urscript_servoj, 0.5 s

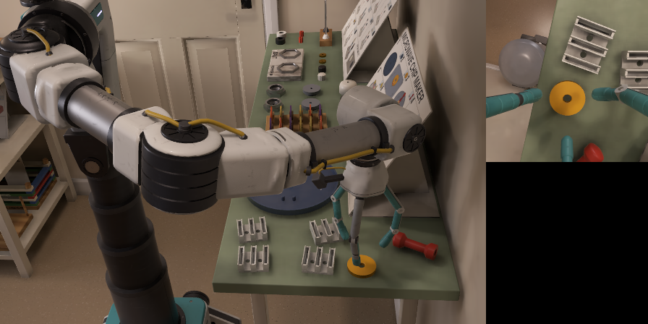R joints 86 46 -99 84 -92 78 146, 564 -221 921, 0 -1 -100, 30 95 -1, 69, tips 0 -41 200, 35 20 200, -35 20 200. Torso joints 429. Base. Camera 477 -1017 1680, -13 81 -57, 99 9 -9
servoj([1.5040, 0.8047, -1.7263, 1.4681, -1.6106, 1.3628, 2.5501])
rq_move(155)
set_thumb([0.000, -0.041, 0.200])
set_index([0.035, 0.020, 0.200])
set_middle([-0.035, 0.020, 0.200])
set_torso([0.429])
set_base([0.000, 0.000, 0.0000])

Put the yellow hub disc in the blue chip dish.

servoj([1.4899, 0.7993, -1.7287, 1.4563, -1.6166, 1.3480, 2.5466])
set_index([0.036, 0.021, 0.199])
set_middle([-0.036, 0.021, 0.199])
